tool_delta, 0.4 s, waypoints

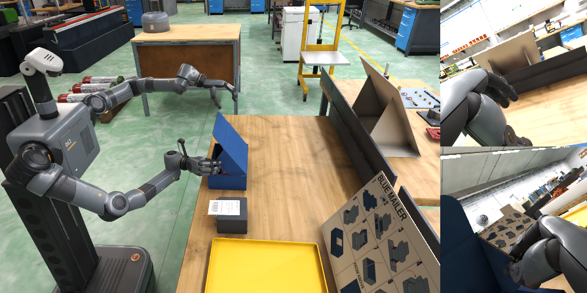R -33 708 994, 99 8 9, 11 -26 -96, 0, tips 17 39 123, 24 55 126, 6 53 121, -13 47 119. L 11 542 1244, 41 89 -21, -91 38 -18, 60, tips 17 -8 123, 27 -85 125, 6 -85 125, -16 -84 121. Base. Camera 843, -2 53 85, 100 4 0

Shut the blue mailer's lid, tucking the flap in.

R498498502501499499500t502528486i498471485m500500500r500500500 L572507518489486518499t500500500i500500500m500500500r500500500 B500500500
